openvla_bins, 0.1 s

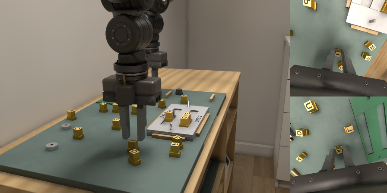R 17 -31 1004, 3 96 28, -84 -13 52, 23. L -24 78 628, 2 96 28, 94 7 -33, 23. Base. Camera 307, -3 -96 -28

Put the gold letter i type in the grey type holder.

128 131 129 128 128 128 54 128 131 129 128 128 128 54 128 128 128
